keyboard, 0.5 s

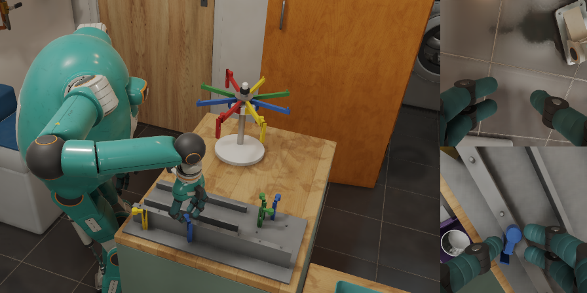R -45 837 867, -2 99 14, 70 -8 71, 19, tips 0 -19 146, 12 17 147, -12 17 147. L -398 1457 1661, -6 100 -8, -17 -8 -98, 30, tips 0 24 146, 12 -23 147, -12 -23 147. Base. Camera 1829, 3 58 81, 100 -5 0

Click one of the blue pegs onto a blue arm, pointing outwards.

R> a1 f7 w1 x12 middle 0 -6 0
